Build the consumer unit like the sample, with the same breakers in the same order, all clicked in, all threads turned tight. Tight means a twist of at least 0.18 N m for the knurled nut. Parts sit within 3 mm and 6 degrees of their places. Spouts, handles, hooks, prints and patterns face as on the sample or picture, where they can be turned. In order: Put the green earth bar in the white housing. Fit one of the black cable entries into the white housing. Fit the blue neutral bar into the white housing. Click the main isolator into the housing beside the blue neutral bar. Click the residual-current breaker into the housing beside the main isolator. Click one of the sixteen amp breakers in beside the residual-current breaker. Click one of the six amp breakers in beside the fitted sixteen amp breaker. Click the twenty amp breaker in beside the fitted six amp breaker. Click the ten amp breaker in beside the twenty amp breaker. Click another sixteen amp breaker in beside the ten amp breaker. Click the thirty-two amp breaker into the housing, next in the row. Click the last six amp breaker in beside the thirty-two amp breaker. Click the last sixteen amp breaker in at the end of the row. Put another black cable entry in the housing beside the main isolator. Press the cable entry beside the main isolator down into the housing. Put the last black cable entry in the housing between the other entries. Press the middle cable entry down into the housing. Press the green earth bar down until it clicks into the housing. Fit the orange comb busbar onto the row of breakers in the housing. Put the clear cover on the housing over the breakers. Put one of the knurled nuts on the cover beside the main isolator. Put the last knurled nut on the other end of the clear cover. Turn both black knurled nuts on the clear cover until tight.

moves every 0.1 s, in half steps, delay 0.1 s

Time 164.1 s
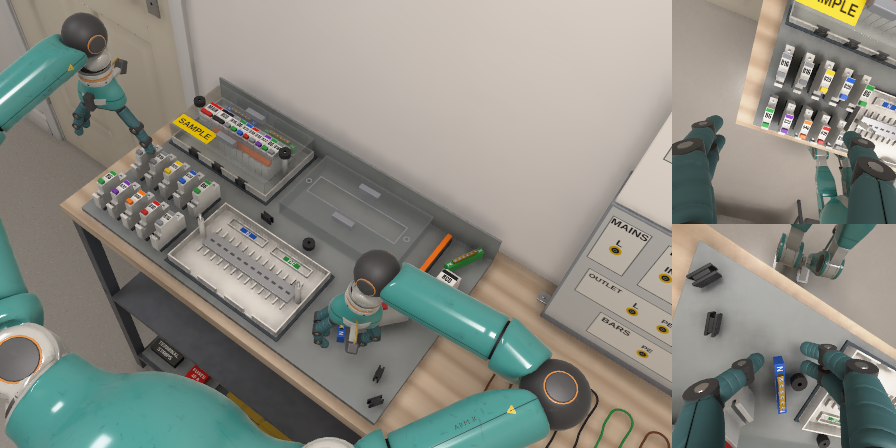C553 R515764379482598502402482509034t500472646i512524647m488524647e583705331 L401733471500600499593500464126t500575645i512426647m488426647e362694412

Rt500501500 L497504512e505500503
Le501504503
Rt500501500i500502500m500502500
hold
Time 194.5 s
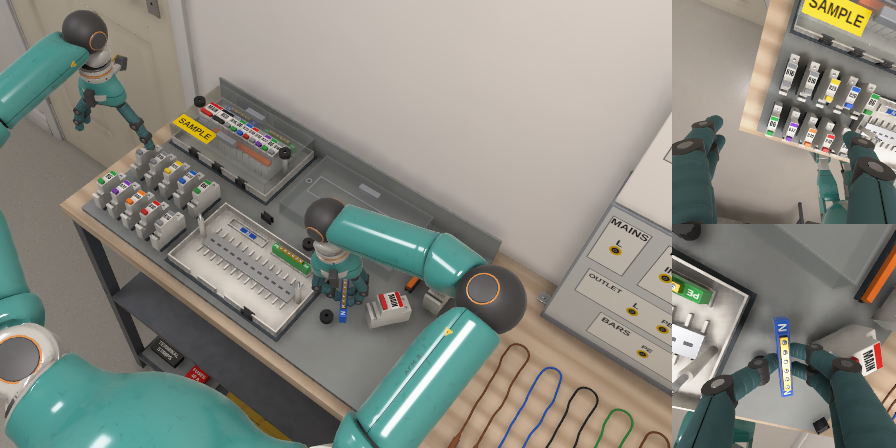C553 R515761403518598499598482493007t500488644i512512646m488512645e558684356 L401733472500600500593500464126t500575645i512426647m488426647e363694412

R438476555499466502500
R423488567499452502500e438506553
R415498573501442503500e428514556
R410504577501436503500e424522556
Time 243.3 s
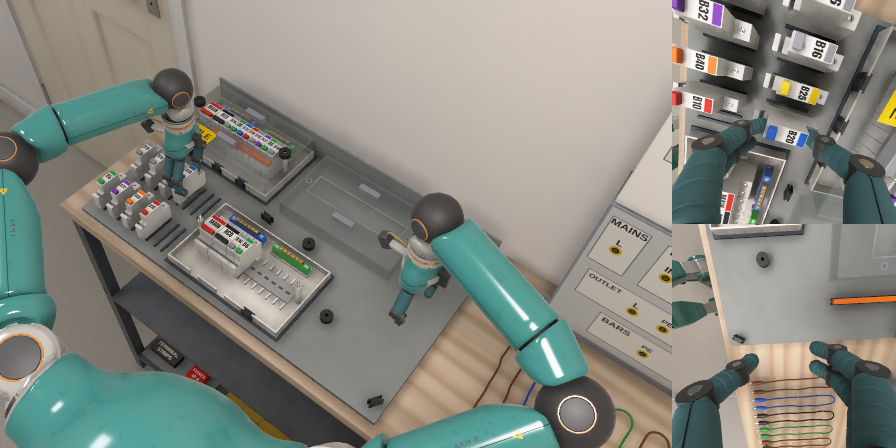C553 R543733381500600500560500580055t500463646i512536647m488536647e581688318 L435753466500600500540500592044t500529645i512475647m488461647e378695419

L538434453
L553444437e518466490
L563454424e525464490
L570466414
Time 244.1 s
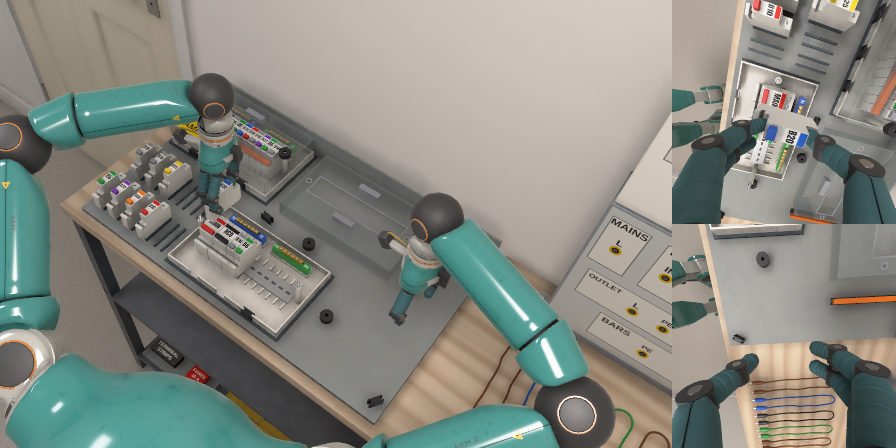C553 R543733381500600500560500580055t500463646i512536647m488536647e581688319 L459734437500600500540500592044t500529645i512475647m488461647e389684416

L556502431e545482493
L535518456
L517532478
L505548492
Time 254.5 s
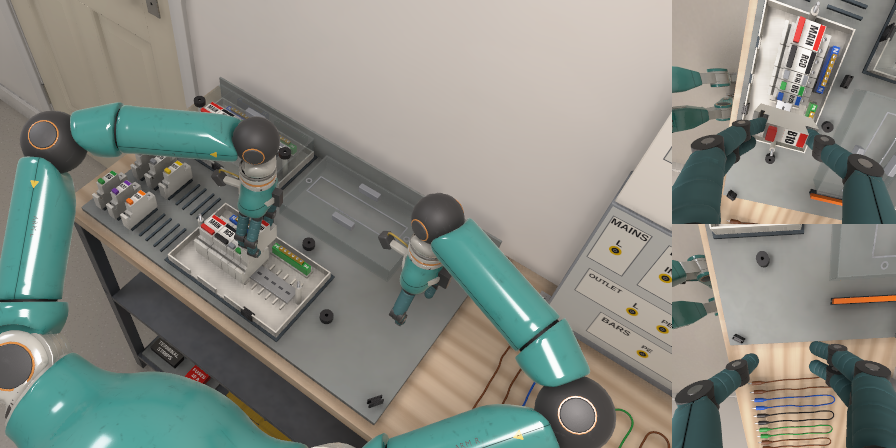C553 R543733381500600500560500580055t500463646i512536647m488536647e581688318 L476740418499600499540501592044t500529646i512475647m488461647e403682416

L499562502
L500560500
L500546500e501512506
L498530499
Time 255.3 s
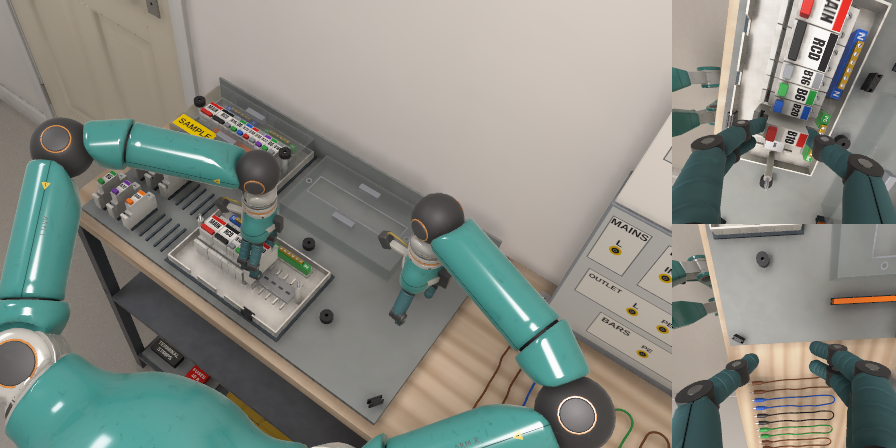C553 R543733381500600500560500580055t500463646i512536647m488536647e581688318 L476755418500600499540501592044t500529646i512475647m488461647e403688419

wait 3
L496500502501498498500
L492500505
L493508503
L497516501
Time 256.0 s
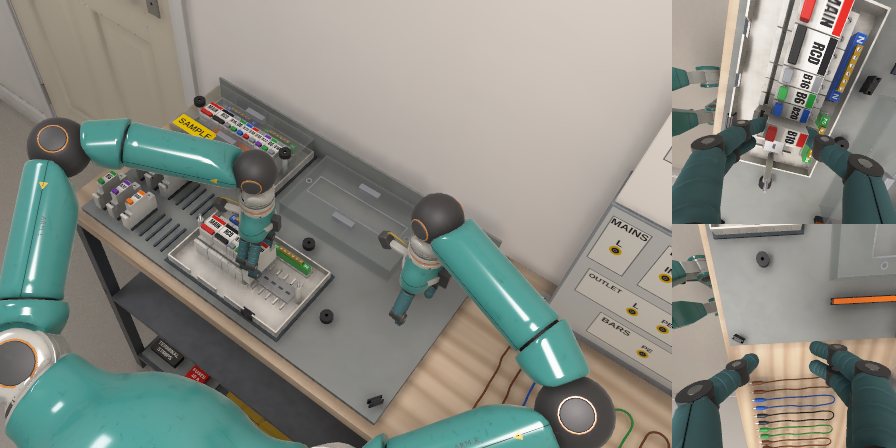C553 R543733381500600500560500580055t500463646i512536647m488536647e581688318 L475756419500600500539500592044t500529646i512475647m488461647e401688419

L500520500
L500522500
L500524500
L500522500498500499500
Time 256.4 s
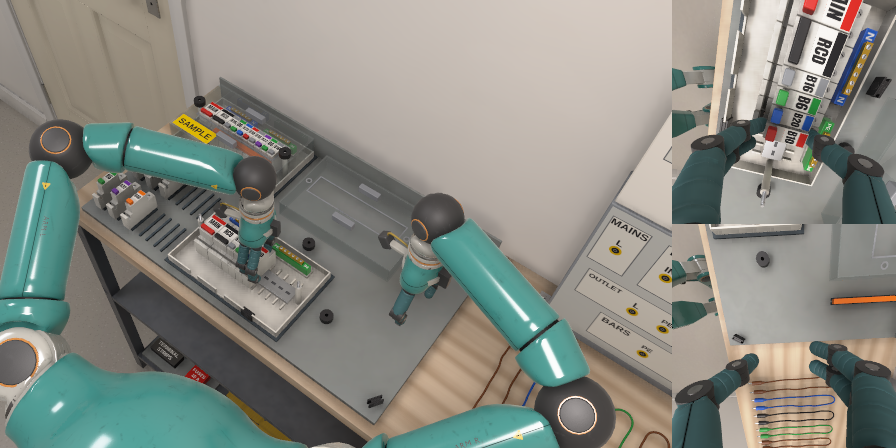C553 R543733381500600500560500580055t500463646i512536647m488536647e581688318 L475760419501600500539500592044t500529646i512475647m488461647e402690420

L500524500t500497500i500502500
L499528502t500495500i500504500
L499528502t500493500i500506501
L498528499t500492499i500508501
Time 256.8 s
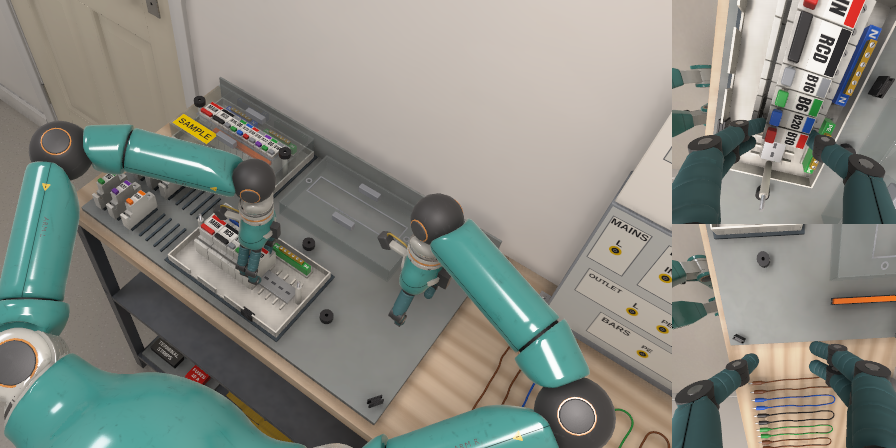C553 R543733381500600500560500580055t500463646i512536647m488536647e581688318 L475761419501600500539499592044t500529646i512474646m488461647e401691420

Lt500490499i500511502
L498526499t500489499i500513502
L500516500
L500508500
L500502500
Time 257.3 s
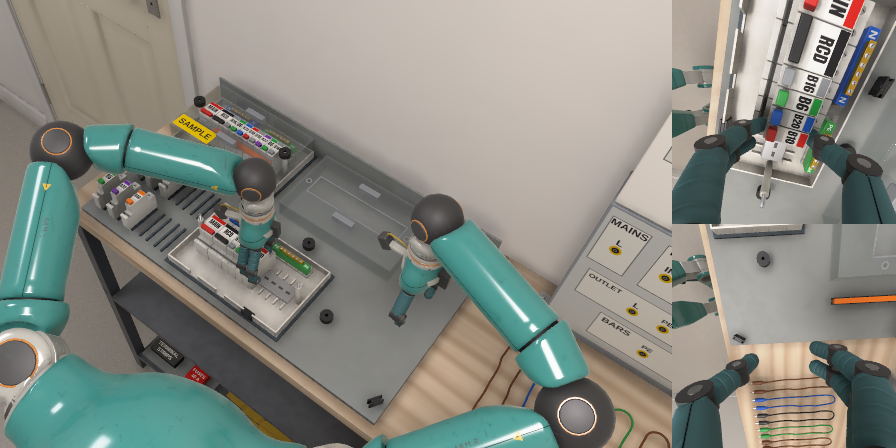C553 R543734381500600500560500580055t500463646i512536647m488536647e581688318 L475760419500600499539501592044t500530647i512475649m488461647e402690420

L500498500
Lt500497498i500503496
Lt500495496i500500496
Lt500493495i500498496
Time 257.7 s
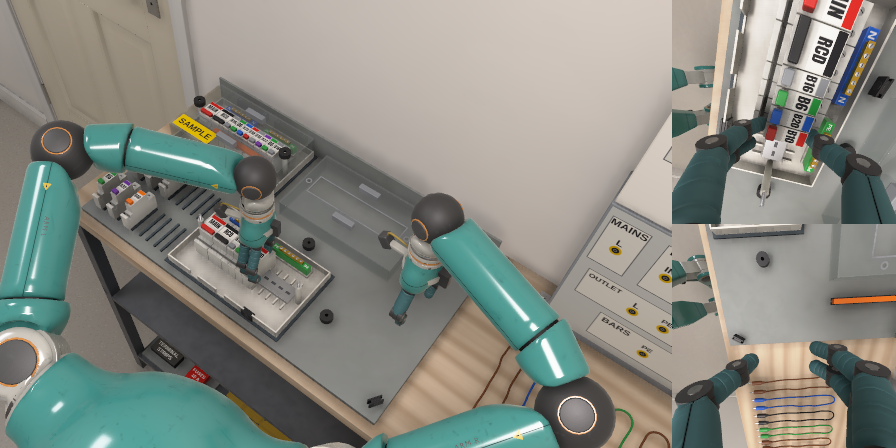C553 R543733381500600500560500580055t500463646i512536647m488536647e581688318 L475760419501600499539501592046t500530646i512474648m488461647e402691420

Lt500491494i500502495
Lt500493497i500504497
L499498497t500498500i500502500
Lt500502502i500500502m500499500
L498498499t500503502i500498502m500497500
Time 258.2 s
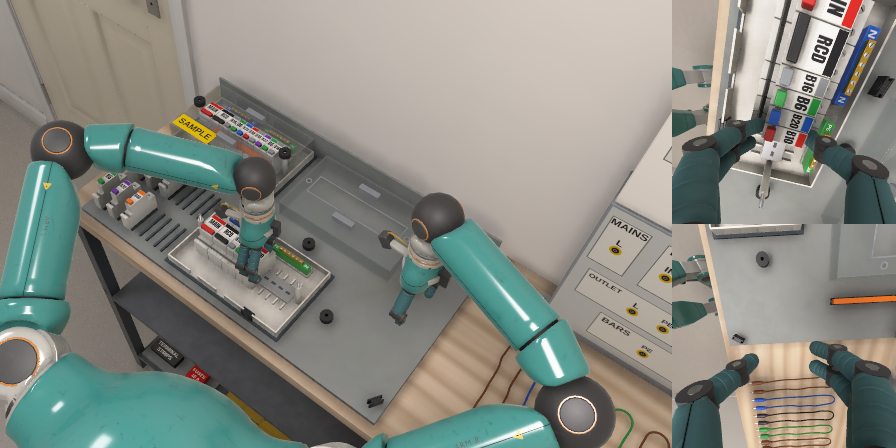C553 R543733381500600500560500580055t500463646i512536647m488536647e581688318 L475760419501600499539500592046t500530644i512472645m488461647e401691420

L498498499t500504501i500497501m500496500
L500488500t500504500i500495501m500495500
L498474503t500507500i500491500
L486460515m500500499
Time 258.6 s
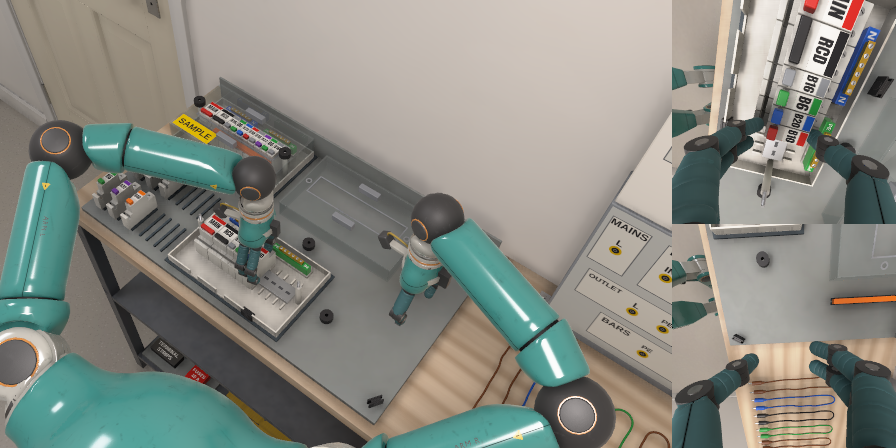C553 R543733381500600500560500580055t500463646i512536647m488536647e581688318 L475758419501600499539500592055t500534645i512468647m488457647e401689419

L472454529m500503500
L453458551m500505500
L439468568m500505500e447494494
L427482579502500501500m500503500
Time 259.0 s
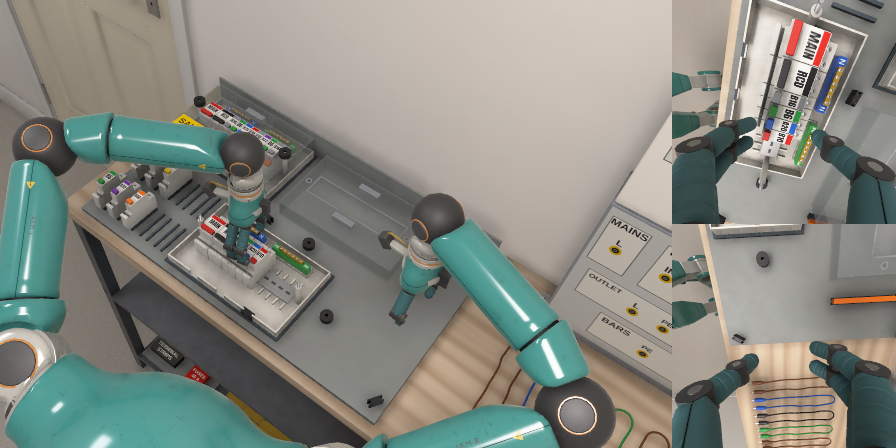C553 R543733381500600500560500580055t500463646i512536647m488536647e581688318 L467749427501600499539500592061t500539645i512462647m488460647e391687418

L422490583
L421496585
L421498585
L421500585
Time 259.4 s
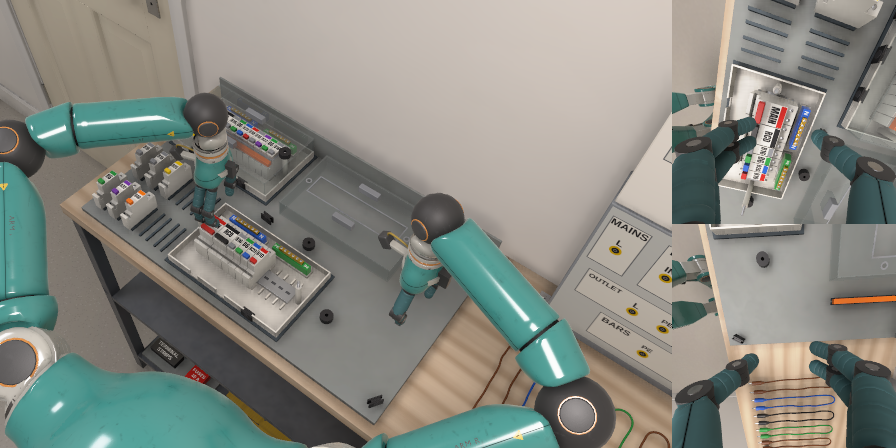C553 R543733381500600500560500580055t500463646i512536647m488536647e581688318 L450747446501600500539500592060t500539645i512462647m488462647e380691418

L420500587e473510497
L420500587501500503500e482510498
L422500583e490510501
L426504581
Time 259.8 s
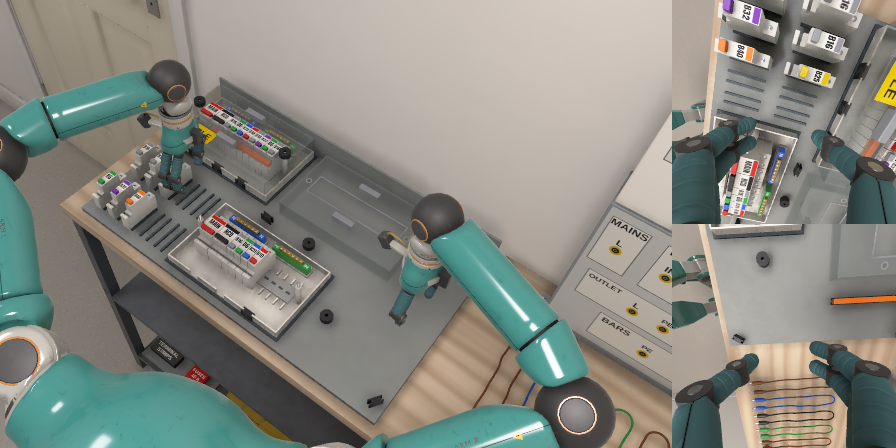C553 R543733381500600500560500580055t500463646i512536647m488536647e581688318 L432747464500600499539501592060t500539645i512462647m488462647e375693417

L431508574502502501500
L449516557
L467522536
L486526517
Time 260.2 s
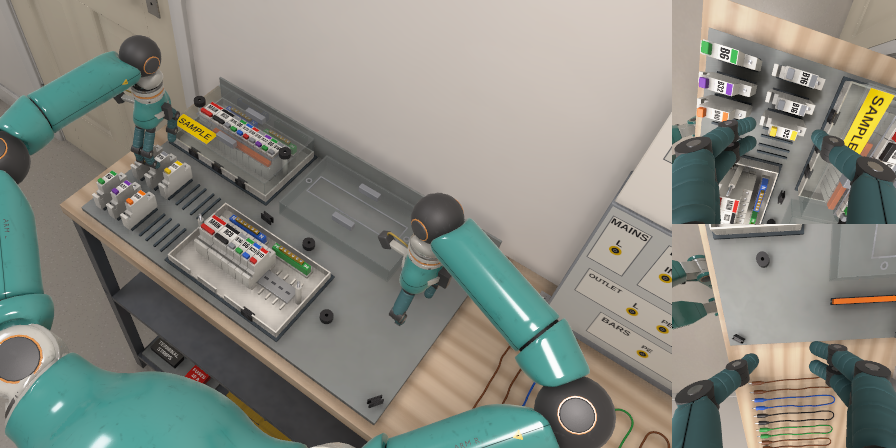C553 R543733381500600500560500580055t500463646i512536647m488536647e581688318 L418749479500600499540501592060t500539645i512462647m488462647e376697419

L497524505
L500516500
hold
hold
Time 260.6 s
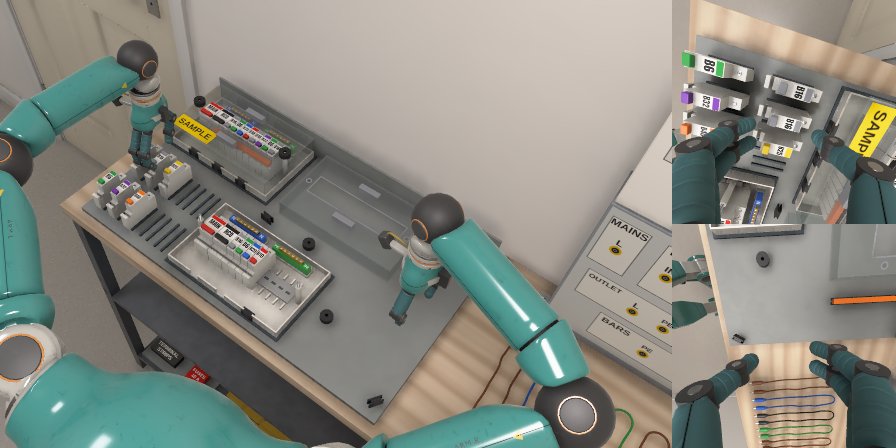C553 R543733381500600500560500580055t500463646i512536647m488536647e581688318 L417754480500600500540500592060t500539645i512462647m488462647e375698419

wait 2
L501506498
L501514498500498500500
L500526500
L500534500
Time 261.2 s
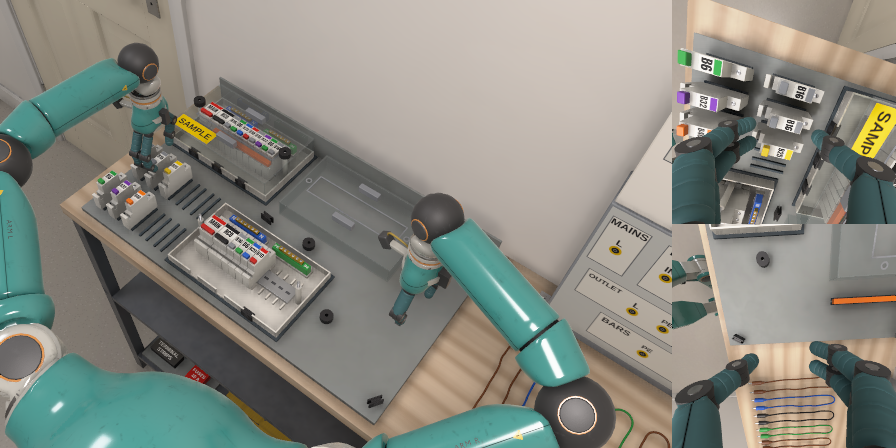C553 R543733381500600500560500580055t500463646i512536647m488536647e581688318 L417756480500600500539500592060t500539645i512462647m488462647e375700419

L500530500
L500520500
L500510500
hold
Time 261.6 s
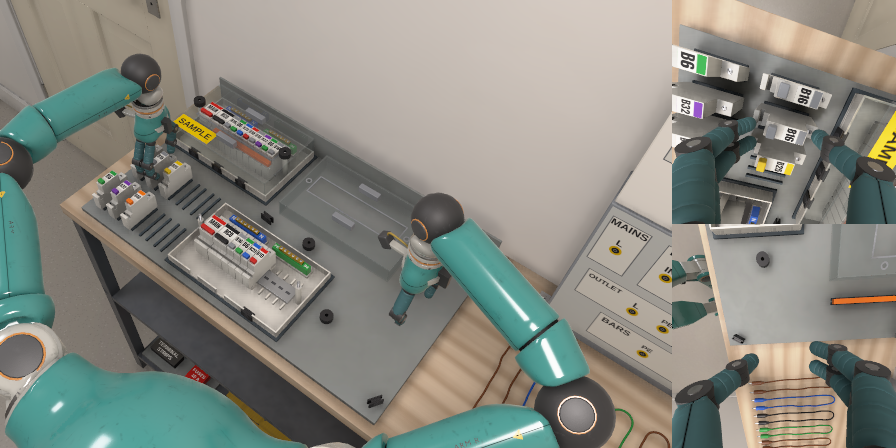C553 R543733381500600500560500580055t500463646i512536647m488536647e581688318 L417761480500600500539500592060t500539645i512462647m488462647e374701420

hold
hold
Lt500488500i500515500
hold
hold
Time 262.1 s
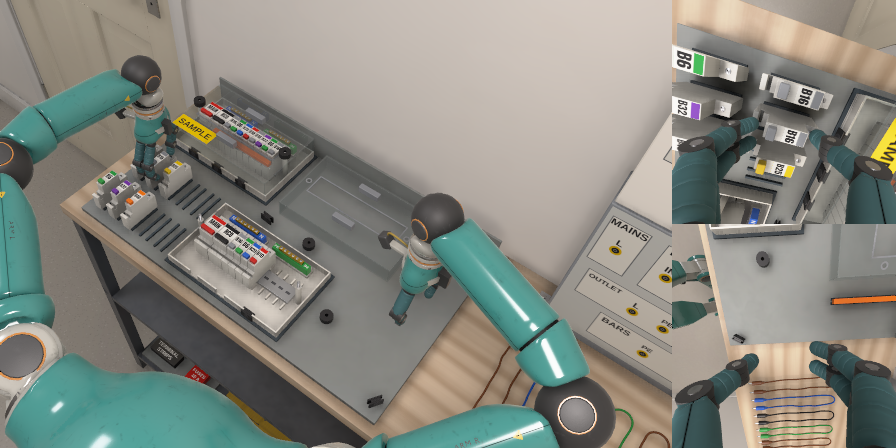C553 R543733381500600500560500580055t500463646i512536647m488536647e581688318 L417761480500600500539500592047t500531646i512472647m488462647e374702420

hold
Lt500494500i500508499
Lt500492499i500512498
Lt500490498i500515496
Lt500489497i500518495
Lt500488496i500521493
Lt500487495i500523492
hold
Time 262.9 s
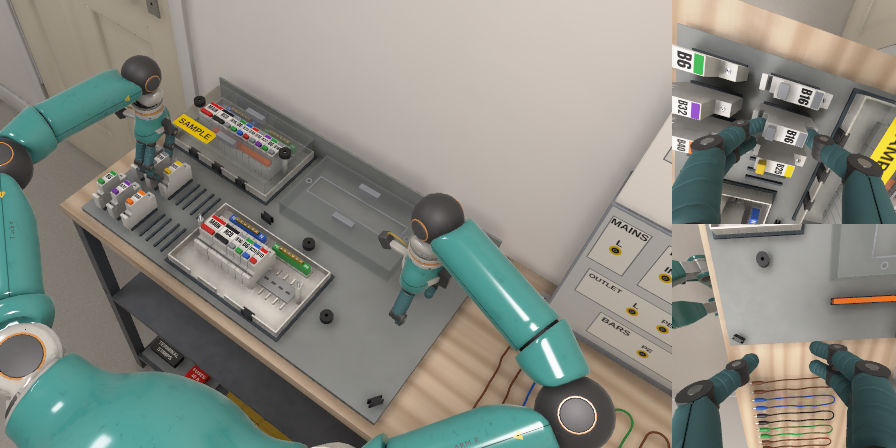C553 R543733381500600500560500580055t500463646i512536647m488536647e581688318 L417761480500600500539500592044t500529646i512474647m488462647e374702420

hold
L500486500
L500472500
L500452500
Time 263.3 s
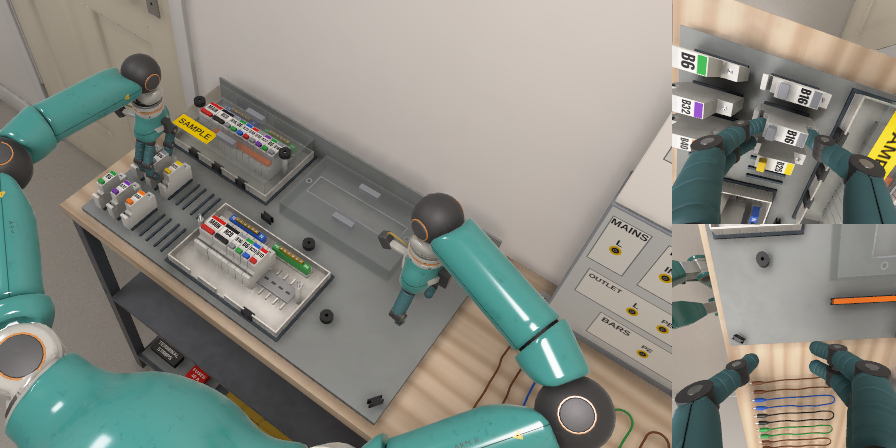C553 R543733381500600500560500580055t500463646i512536647m488536647e581688318 L417759480500600500539500592044t500529645i512475647m488462647e375701420

L501436498
L508428491
L518426483e513464491
L533432467
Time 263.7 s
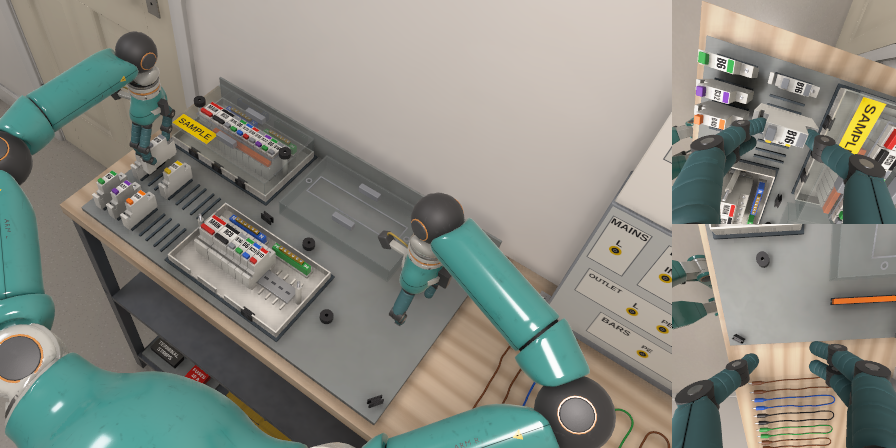C553 R543733381500600500560500580055t500463646i512536647m488536647e581688318 L418746479500600500539500592044t500529645i512475647m488462647e376697419

L549444450
L564458434
L574466422
L581478414
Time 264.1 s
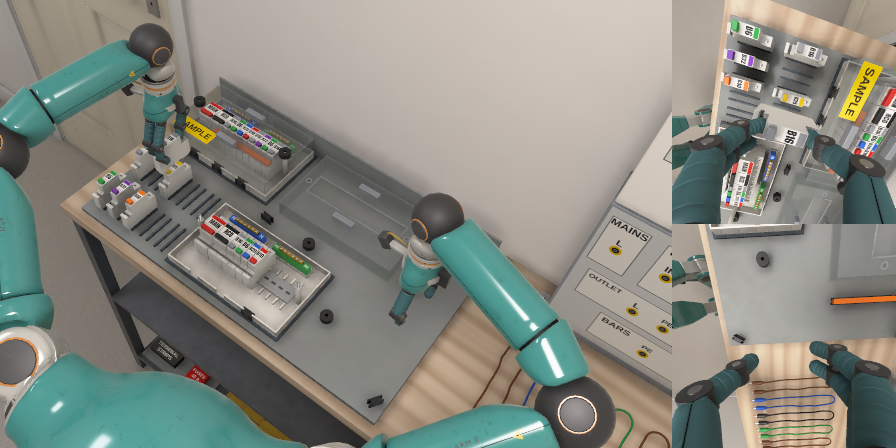C553 R543733381500600500560500580055t500463646i512536647m488536647e581688318 L433734464500600500540500592044t500529645i512475647m488462647e378688416

L584488411e522478495
L582494413e529476495
L582498413
L585498412
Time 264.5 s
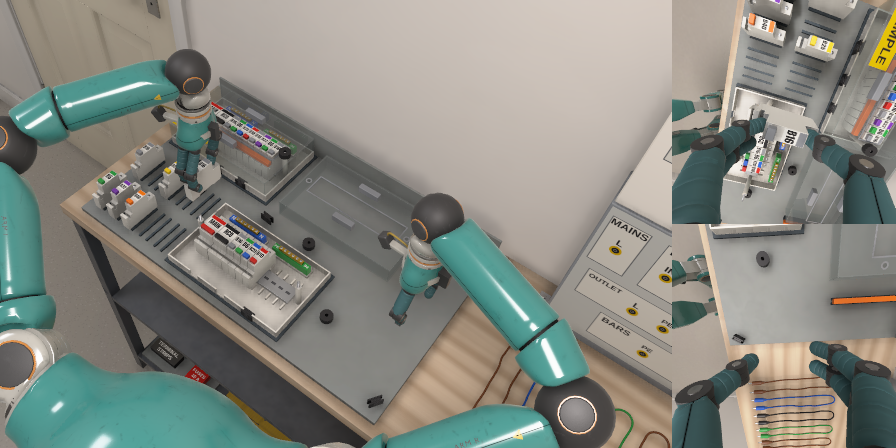C553 R543733381500600500560500580055t500463646i512536647m488536647e581688318 L451732445499600500539500592044t500529645i512475647m488462647e385684415

L585498412
L584500411
L581502414e564480493
L573506423e560482491
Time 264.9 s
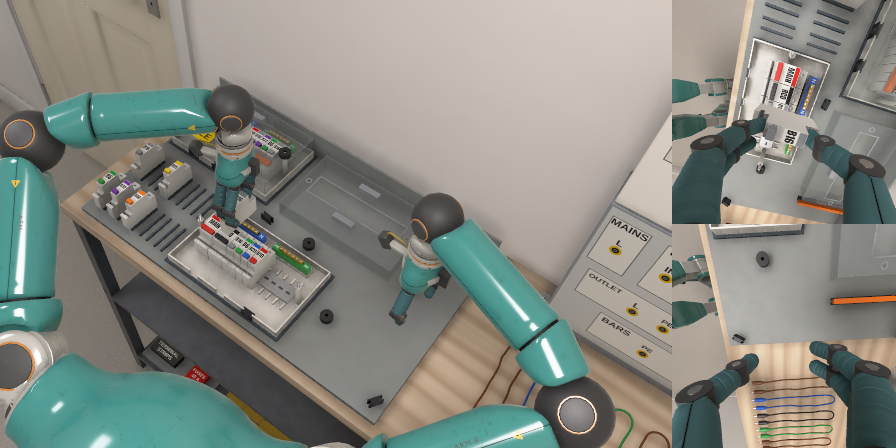C553 R543733381500600500560500580055t500463646i512536647m488536647e581688318 L470732426499600500539500592044t500529645i512475647m488462647e398680415

L561514435e550490492
L539526458
L517538480
L506548494
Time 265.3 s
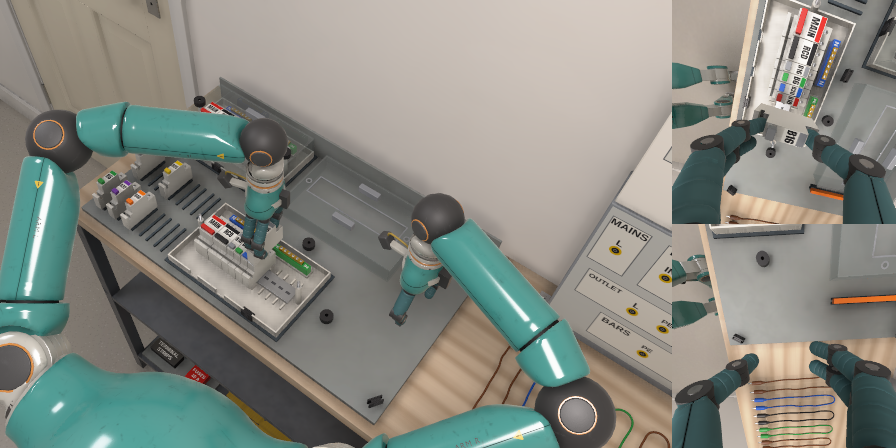C553 R543733381500600500560500580055t500463646i512536647m488536647e581688318 L480738416499600500539500592044t500529645i512475647m488462647e406680414

L500556500
L500560500
L500558500
L500544500
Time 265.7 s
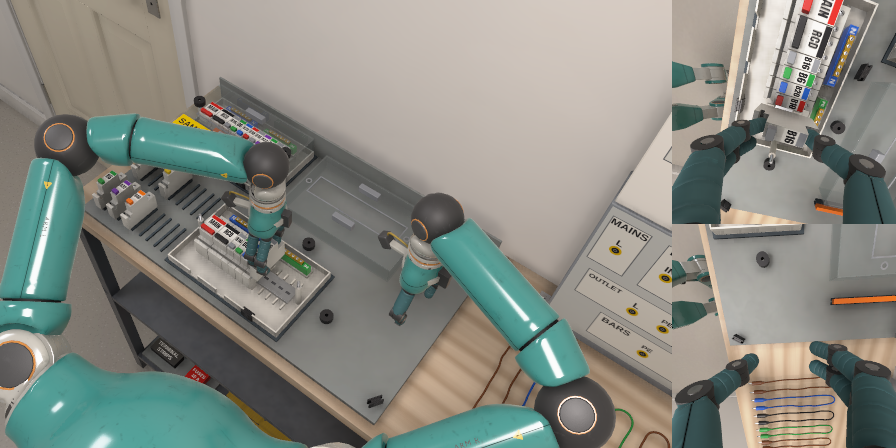C553 R543733381500600500560500580055t500463646i512536647m488536647e581688318 L480750416500600500539500592044t500529645i512475647m488462647e406685417

L499528502
L500516500
L500508500
hold
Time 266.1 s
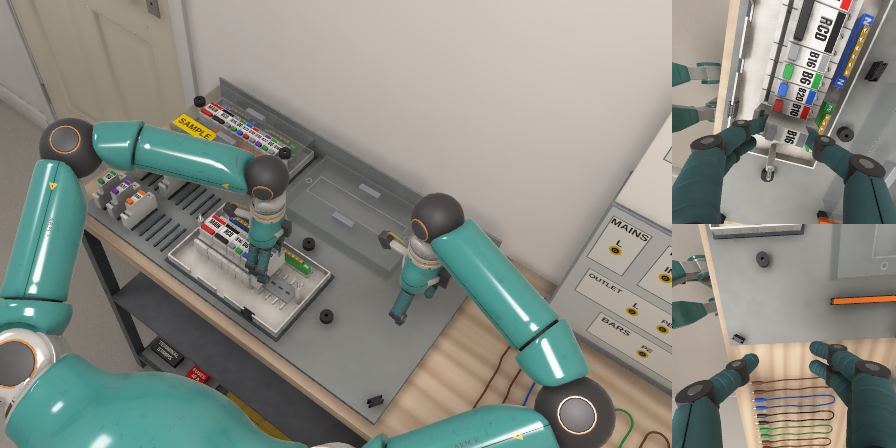C553 R543733381500600500560500580055t500463646i512536647m488536647e581688318 L480755416500600500539500592044t500529645i512475647m488462647e407687418

hold
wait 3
L496498502499500502500
L493500503496498502500
L495508504
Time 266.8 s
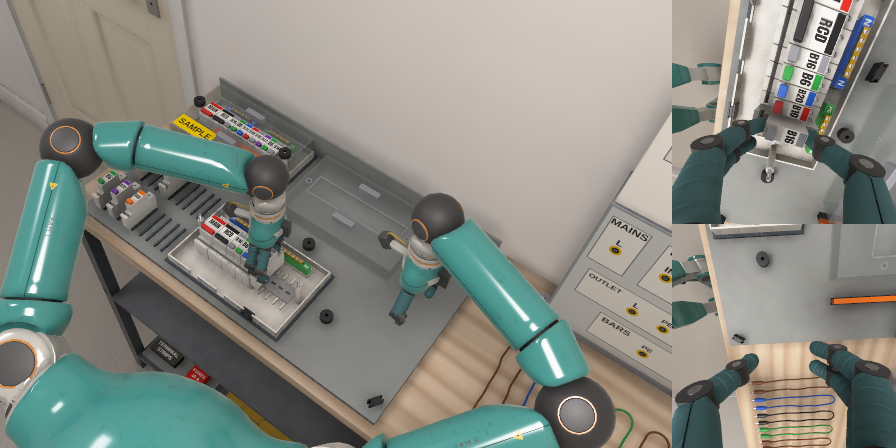C553 R543733381500600500560500580055t500463646i512536647m488536647e581688318 L479755416499600499539502592044t500529645i512475647m488462647e406687418

L499516502
L500522500
L500524500
L500524500
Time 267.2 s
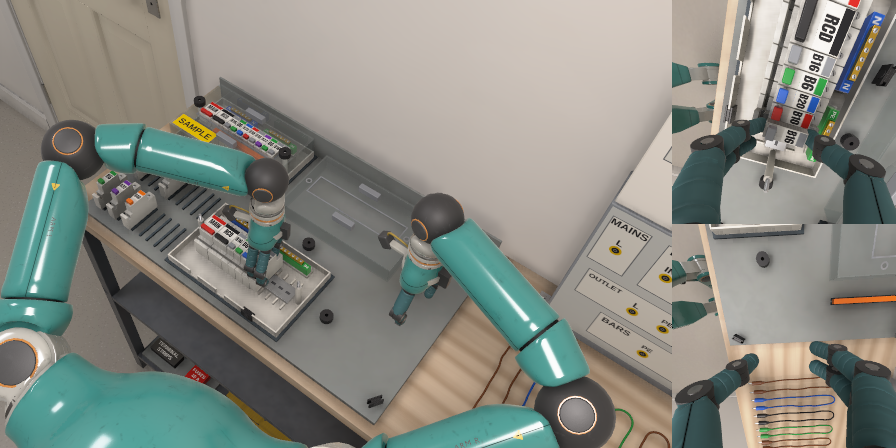C553 R543733381500600500560500580055t500463646i512536647m488536647e581688318 L479759416499600498539502592044t500529645i512475647m488462647e407690419

L500522500
L498524499t500498501i500503500
L498528499t500496502i500504500
L500528500t500494502i500506500
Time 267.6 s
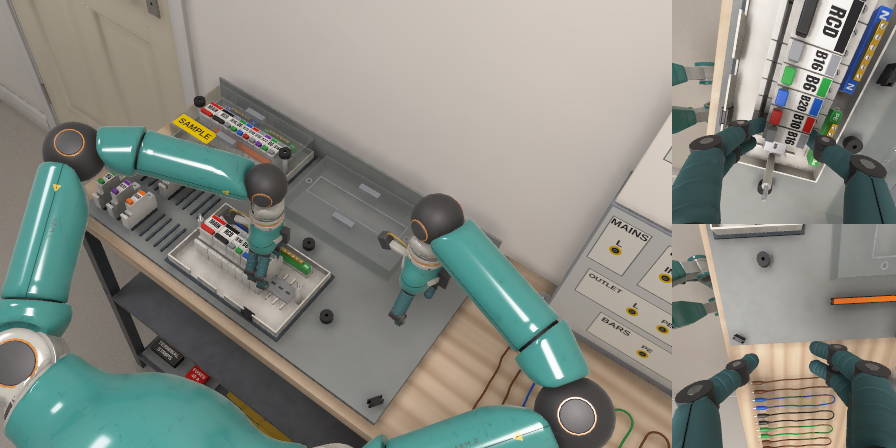C553 R543733381500600500560500580055t500463646i512536647m488536647e581688318 L479761416499600499539501592044t500529645i512475646m488462647e407690420

Lt500493502i500509500
Lt500492501i500513500
L498528496i500516499
L498520496e504502500
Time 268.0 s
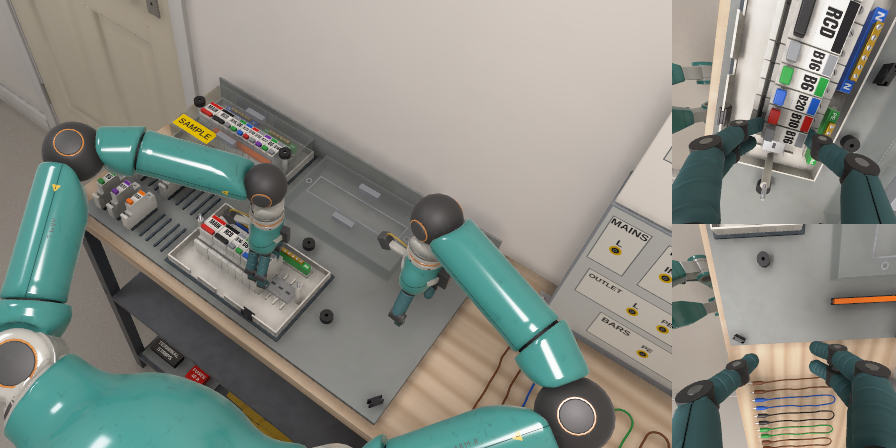C553 R543733381500600500560500580055t500463646i512536647m488536647e581688318 L479760417500600500539500592043t500528647i512474648m488462647e407690419

L498510499
L498504499
L498500499t500497496i500505497
L500500500t500496493i500506495
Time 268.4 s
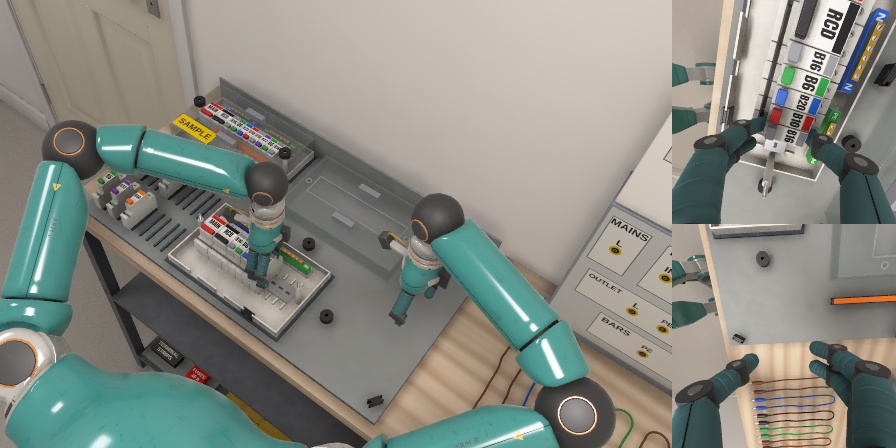C553 R543734381500600500560500580055t500463646i512536647m488536647e581688318 L479760416499600499539502592045t500530647i512474649m488462647e407689419

Lt500494491
Lt500491492i500509494
Lt500489496i500513495
L501496498t500492500i500511497
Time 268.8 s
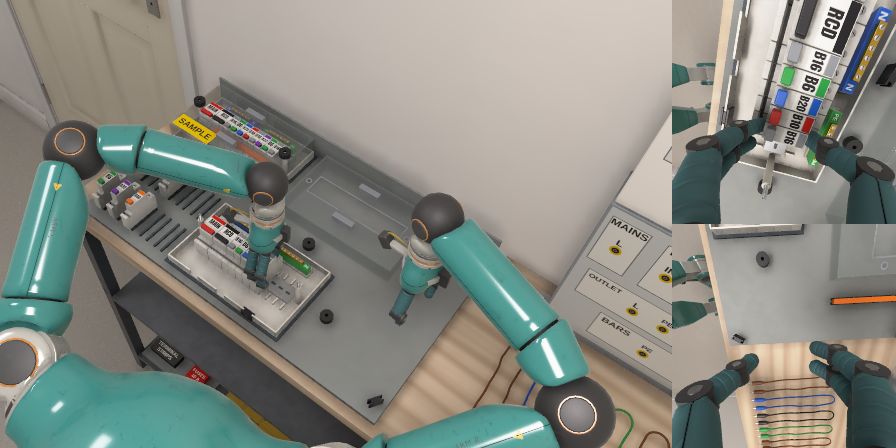C553 R543733381500600500560500580055t500463646i512536647m488536647e581688318 L479761417499600498539502592044t500529641i512474645m488462647e407689419

Lt500498501i500504500
L499498497t500501500i500499501m500499500
Lt500503499i500498500m500497500
L500498500t500503499i500497500m500496500
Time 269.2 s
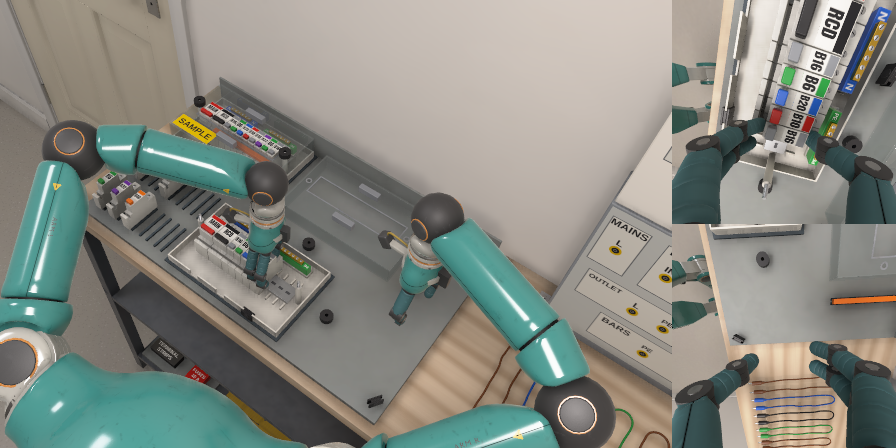C553 R543733381500600500560500580055t500463646i512536647m488536647e581688318 L479760416499600498539502592047t500531642i512472646m488461647e407689419

L499488502t500503500i500496500m500497500
L493476503t500503501i500494500m500501500
L475466513t500504502i500492500m500503500
L454460527t500504503
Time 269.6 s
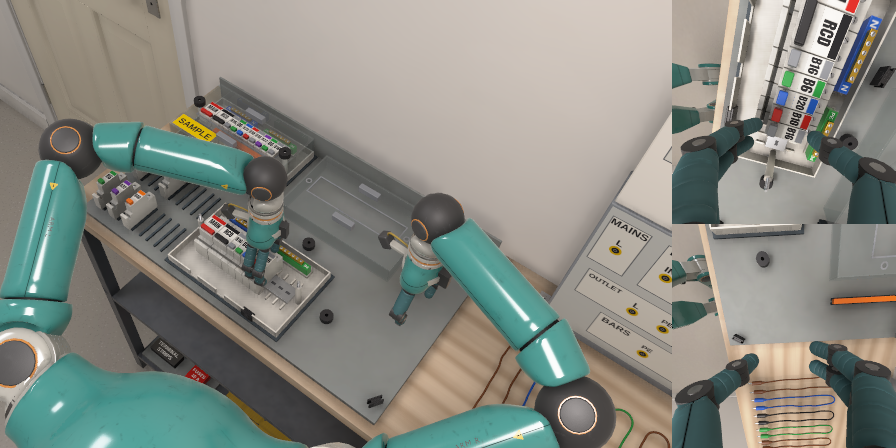C553 R543733381500600500560500580055t500463646i512536647m488536647e581688318 L477755418499600498539502592055t500535643i512466646m488460647e404687419

L428468542t500503502
L409478553t500502502
L398488558m500501500e407502490
L397492557502502501500
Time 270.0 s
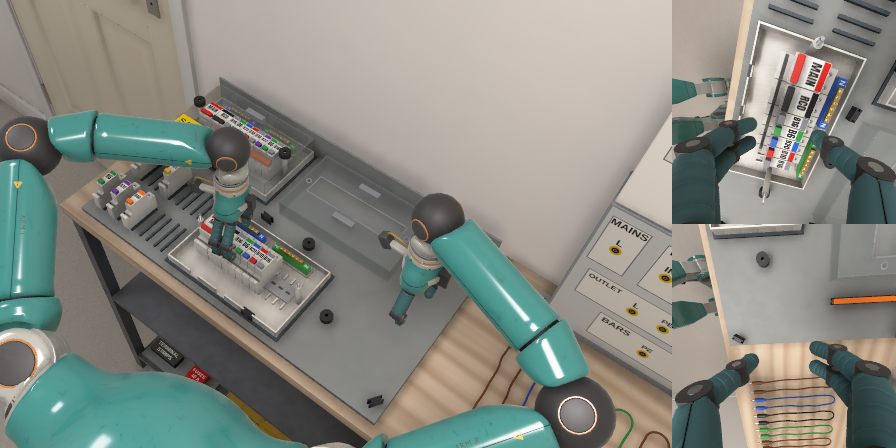C553 R543733381500600500560500580055t500463646i512536647m488536647e581688318 L458750428499600498539502592059t500539645i512463646m488461647e385687417

L399494556
L399494556
L398494558500500500500
L398494558
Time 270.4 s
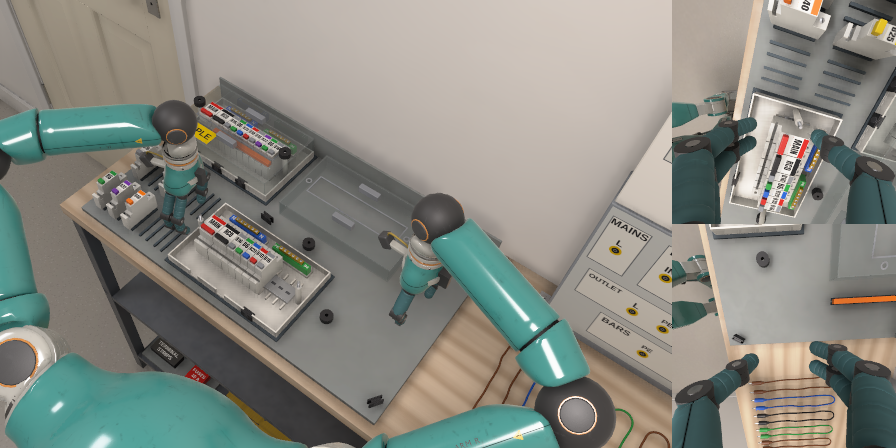C553 R543733381500600500560500580055t500463646i512536647m488536647e581688318 L435748441499600499540501592059t500539646i512463646m488462647e367691413

L398494558e439512473
L399496556503500499500e447506471
L403498554
L413502551
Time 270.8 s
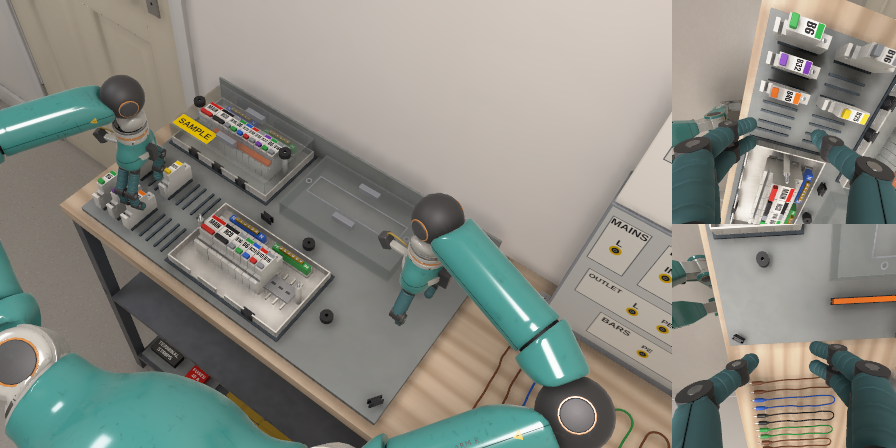C553 R543733381500600500560500580055t500463646i512536647m488536647e581688318 L412748453500600500540500592059t500539646i512463646m488462647e355693407

L435512539
L458522525
L478526512
L493524503
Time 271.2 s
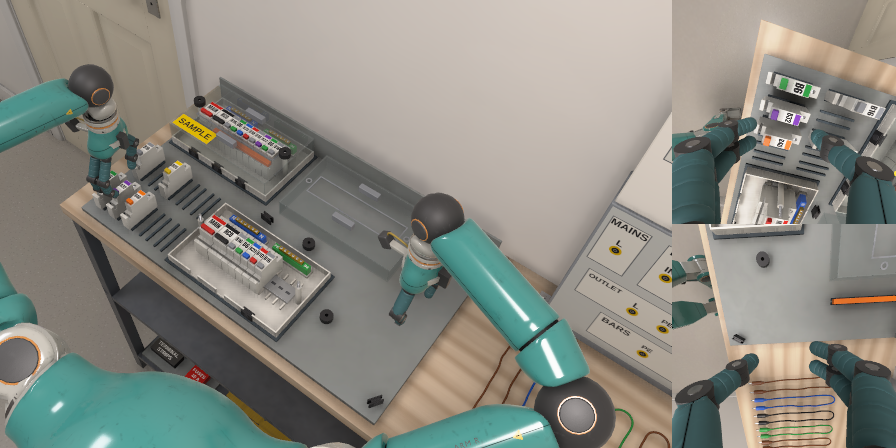C553 R543733381500600500560500580055t500463646i512536647m488536647e581688318 L402752459500600500540500592059t500539646i512463646m488462647e351696405

L500514500
hold
hold
L500500500500502500500
